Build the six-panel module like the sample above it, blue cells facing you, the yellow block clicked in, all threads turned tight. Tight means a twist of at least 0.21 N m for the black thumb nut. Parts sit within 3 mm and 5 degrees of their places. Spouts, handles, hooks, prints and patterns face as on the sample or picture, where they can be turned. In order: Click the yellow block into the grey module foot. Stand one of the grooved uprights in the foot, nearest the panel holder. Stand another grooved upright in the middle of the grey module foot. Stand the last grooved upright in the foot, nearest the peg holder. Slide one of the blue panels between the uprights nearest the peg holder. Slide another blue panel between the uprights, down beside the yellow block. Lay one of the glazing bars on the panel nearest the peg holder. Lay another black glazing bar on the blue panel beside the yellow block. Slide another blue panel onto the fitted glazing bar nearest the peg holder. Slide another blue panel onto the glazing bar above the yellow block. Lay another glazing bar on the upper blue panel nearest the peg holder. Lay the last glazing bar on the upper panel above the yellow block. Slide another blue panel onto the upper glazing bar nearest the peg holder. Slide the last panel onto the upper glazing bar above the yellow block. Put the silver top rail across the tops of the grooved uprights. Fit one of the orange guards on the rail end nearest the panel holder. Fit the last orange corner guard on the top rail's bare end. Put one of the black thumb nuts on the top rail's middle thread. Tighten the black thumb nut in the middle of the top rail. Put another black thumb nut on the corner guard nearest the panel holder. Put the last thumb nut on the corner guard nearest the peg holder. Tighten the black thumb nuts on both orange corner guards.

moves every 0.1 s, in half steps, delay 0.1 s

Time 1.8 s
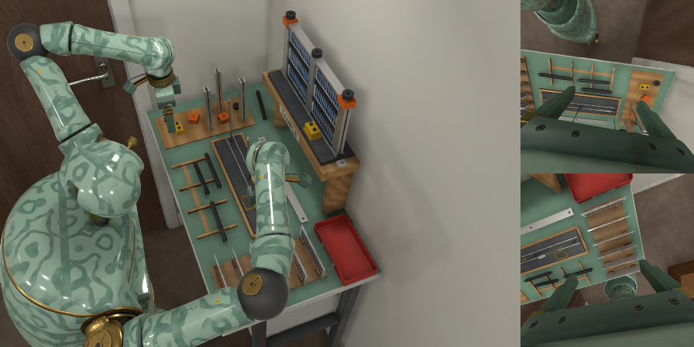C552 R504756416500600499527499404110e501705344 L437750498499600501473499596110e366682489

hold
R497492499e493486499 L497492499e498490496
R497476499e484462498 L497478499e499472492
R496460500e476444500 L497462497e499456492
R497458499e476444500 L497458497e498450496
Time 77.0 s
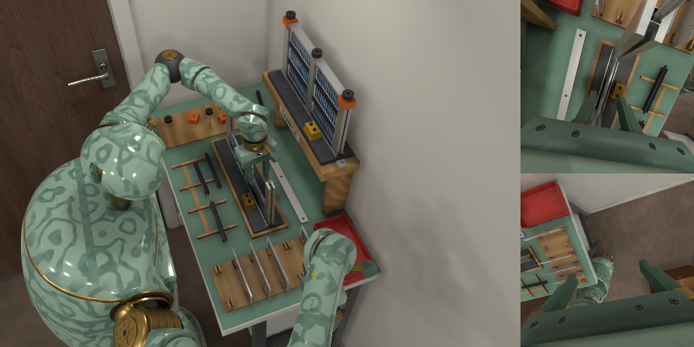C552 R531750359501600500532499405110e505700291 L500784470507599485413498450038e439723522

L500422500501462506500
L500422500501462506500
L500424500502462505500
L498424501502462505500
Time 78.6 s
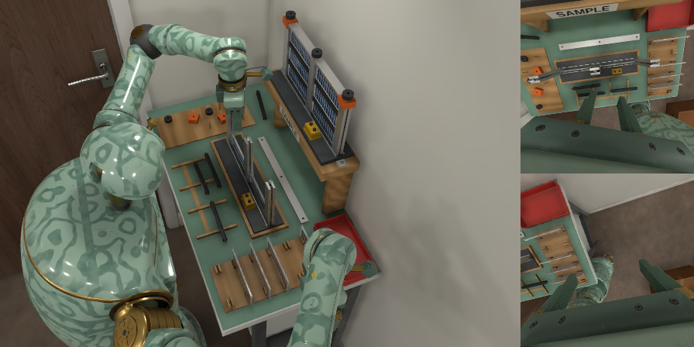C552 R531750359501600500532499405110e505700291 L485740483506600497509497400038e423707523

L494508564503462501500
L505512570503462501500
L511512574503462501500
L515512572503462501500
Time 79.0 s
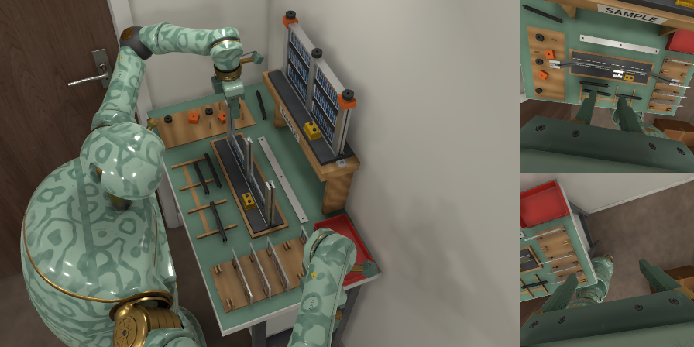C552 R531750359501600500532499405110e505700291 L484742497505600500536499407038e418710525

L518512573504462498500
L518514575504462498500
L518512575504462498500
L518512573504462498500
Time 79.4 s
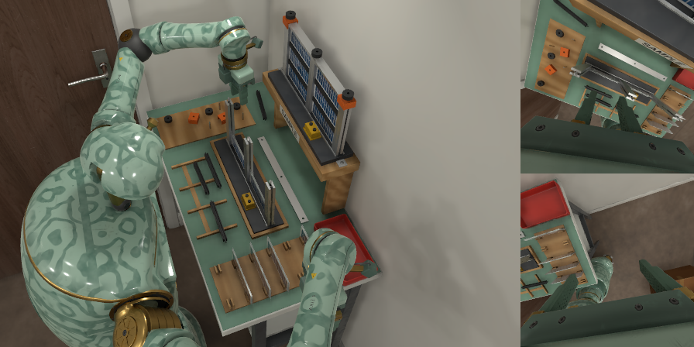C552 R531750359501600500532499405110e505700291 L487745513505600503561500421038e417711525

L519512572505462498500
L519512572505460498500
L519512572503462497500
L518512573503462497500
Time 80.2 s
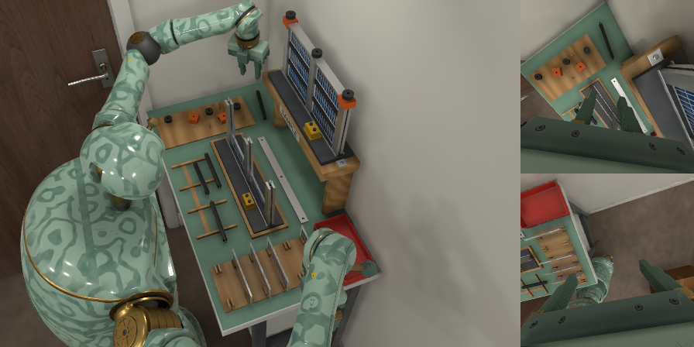C552 R531750359501600500532499405110e505700291 L495751545504599510594500466038e425713524

L522510573504464494500
L520512574504462494500
L519512572504462494500
L520516570504464494500
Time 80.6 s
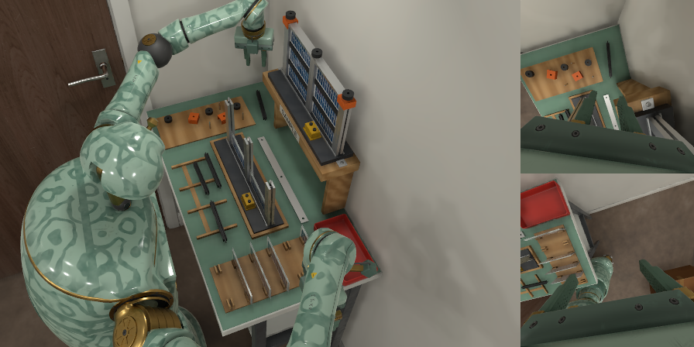C552 R531750359501600500532499405110e505700291 L498754560504599514600497494038e434714522

L521522565504466494500
L517540552504472494500
L512564536505482496500
L507584521503492497500
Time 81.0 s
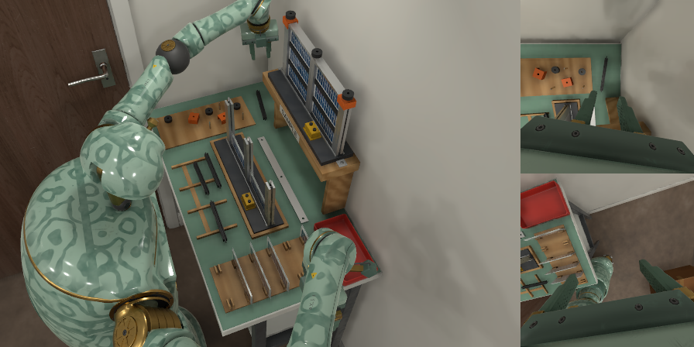C552 R531750359501600500532499405110e505700291 L501761572504599516598494516038e444718519

L504600509
L501608502
L502612499502500499500
L500610500
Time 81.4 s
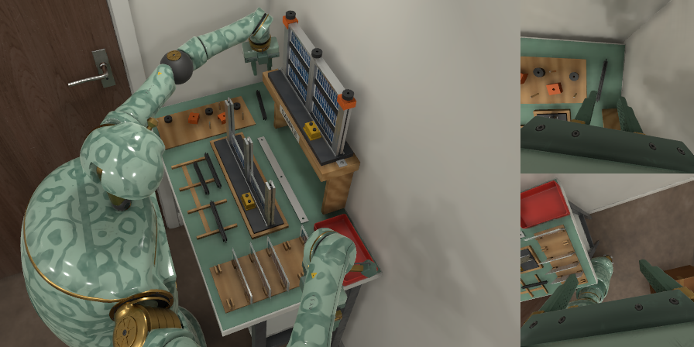C552 R531750359501600500532499405110e505700291 L502782574504598517598493518038e443730520

L499608498
L499590498
L500564500
L500534500
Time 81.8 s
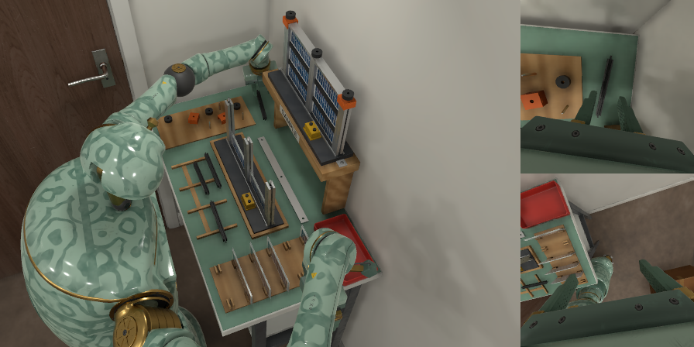C552 R531750359501600500532499405110e505700291 L502803574504598518598493518038e445739519

L498512501500500500500
hold
hold
hold
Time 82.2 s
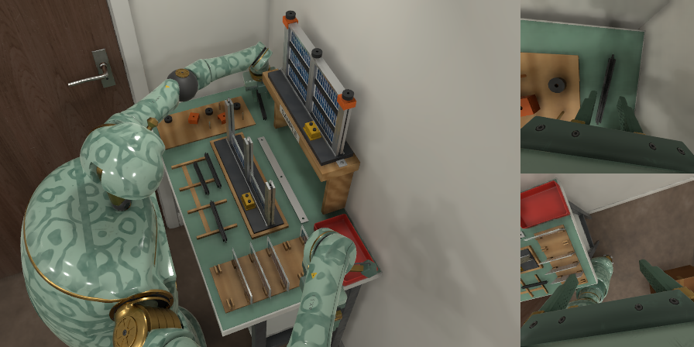C552 R531750359501600500532499405110e505700291 L502806575504598518598493518038e445740518

hold
L499512498
L497524499
L497534499
L498532501
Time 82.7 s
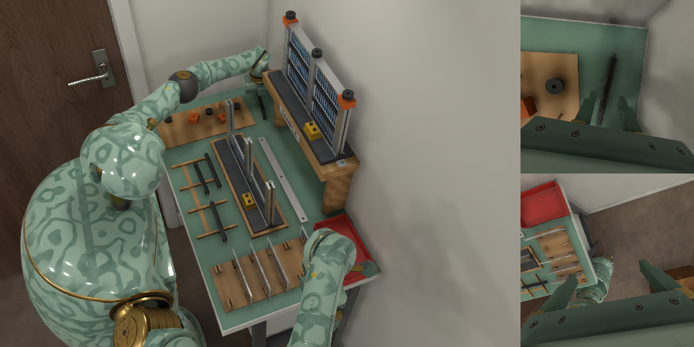C552 R531750359501600500532499405110e505700291 L501811574504598518598493518038e446742517

L497526499
L500516500
hold
hold
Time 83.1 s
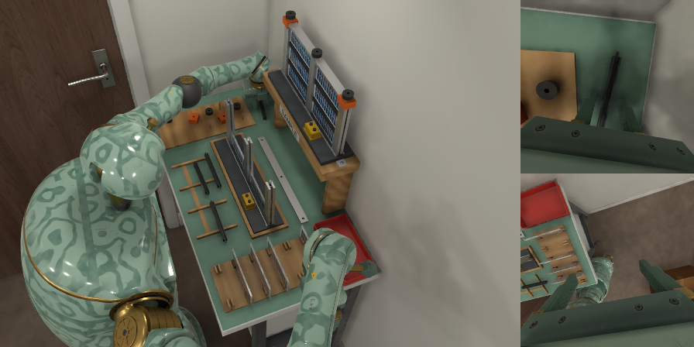C552 R531750359501600500532499405110e505700291 L501815574504598518598493518038e448745516

hold
L497500499500500500471
hold
hold
L500498500
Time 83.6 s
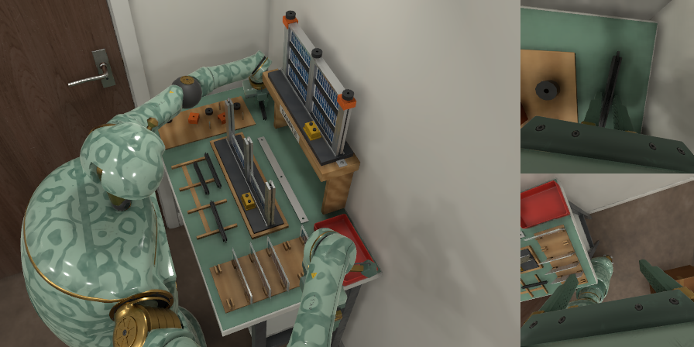C552 R531750359501600500532499405110e505700291 L501815574504598518598493518012e448745516

hold
L500498500500500500496
L497486499
L497466499
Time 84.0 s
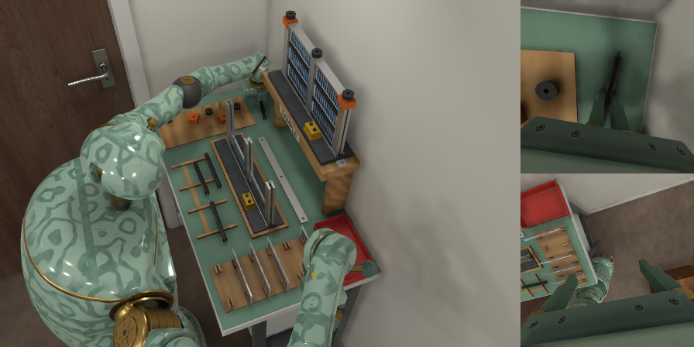C552 R531750359501600500532499405110e505700291 L501815574504598518598493518012e448744516

L493440499
L490414498
L489396496
L489392496
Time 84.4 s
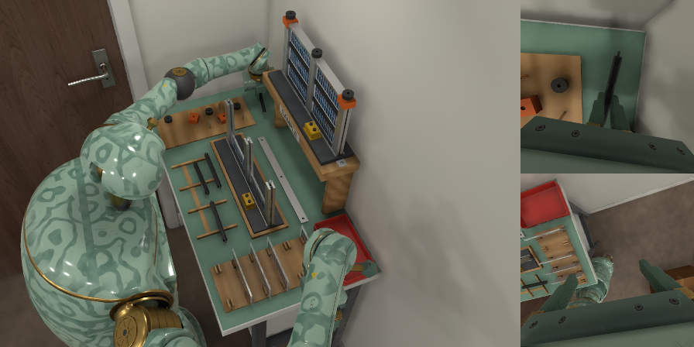C552 R531750359501600500532499405110e505700291 L500800574504598518598493518012e440735521

L489394494
L487398491
L481406478498498501500
L473424460499496503500
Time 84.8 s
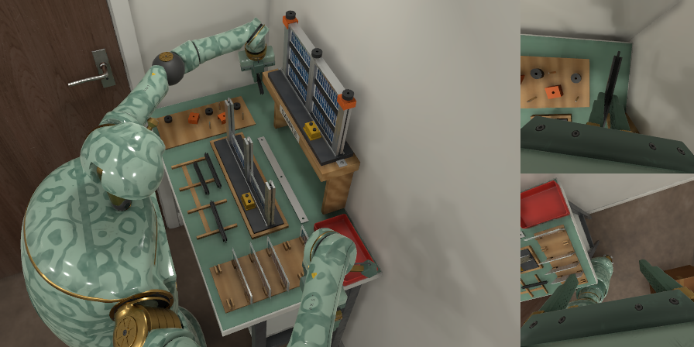C552 R531750359501600500532499405110e505700291 L498779573504598518598493518012e434726523

L464440439499496503500
L456456421499494503500
L451462410497494503500
L452466408497494503500
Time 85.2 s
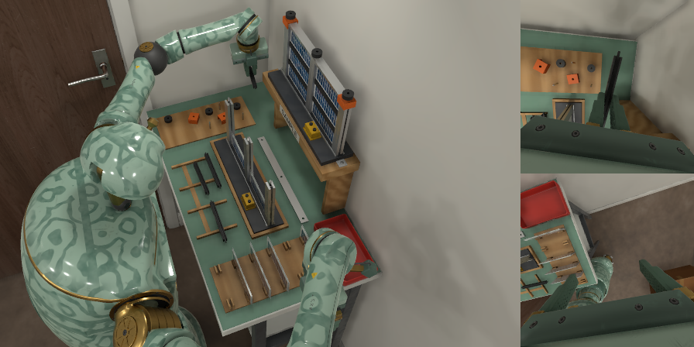C552 R531750359501600500532499405110e505700291 L490767559502598518597493522012e419722527

L454468407495494504500
L451468406496494506500
L451468406498492505500
L451466406497492503500
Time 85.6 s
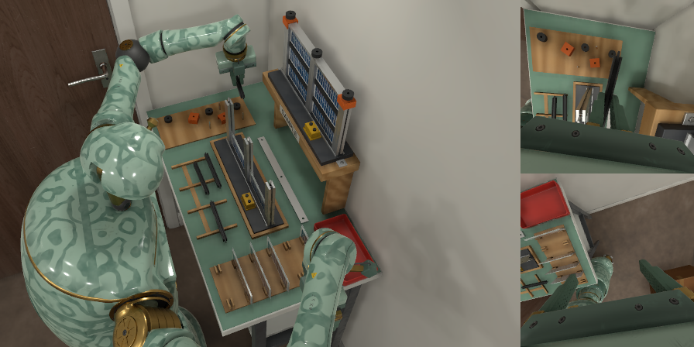C552 R531750359501600500532499405110e505700291 L481760540499599517596496527012e410721527

L453466405497494503500e477488497
L456468408495494504500e487484495
L478472416498494505500
L509480428498494505500
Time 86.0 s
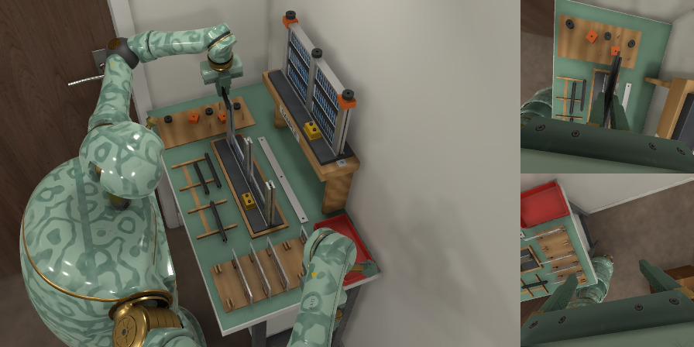C552 R531750359501600500532499405110e505700291 L472753520497599516595498532012e407719527

L544490443497494503500
L569504458497494503500
L565522473
L538544487500498500500
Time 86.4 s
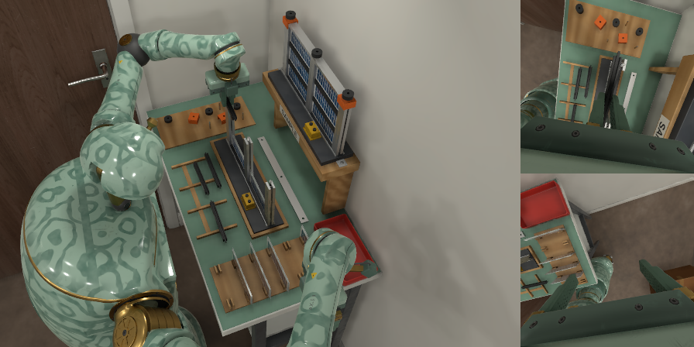C552 R531750359501600500532499405110e505700291 L482752510493599515593501536012e421715525

L514544496
L500524500
hold
hold
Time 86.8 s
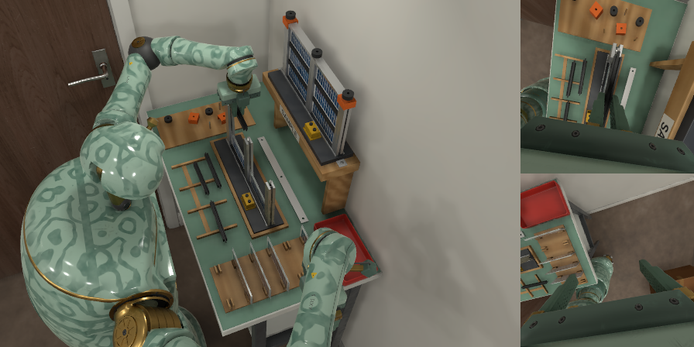C552 R531750359501600500532499405110e505700291 L485759509493599515593501536012e422718526

hold
hold
L500506500
L500514500
L500524500
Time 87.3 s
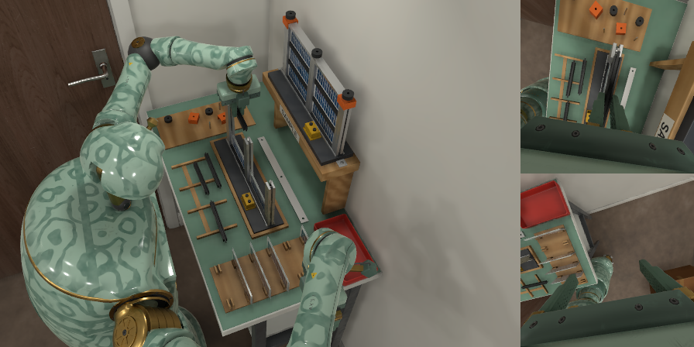C552 R531750359501600500532499405110e505700291 L485760509493599515593501536012e422719526

L502528499
L499528498498498501500
L499522498
L499514498
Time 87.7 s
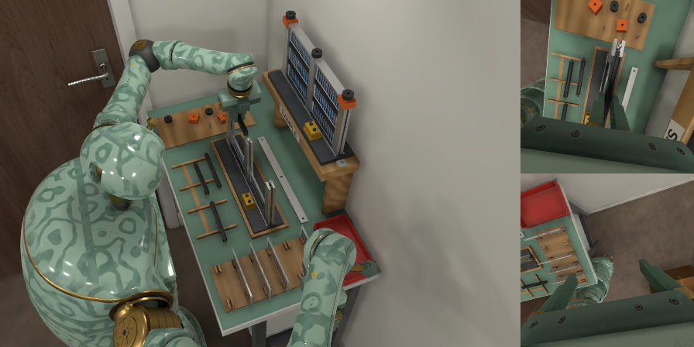C552 R531750359501600500532499405110e505700291 L485766509493599514593502537012e422722526

L500506500
hold
hold
hold
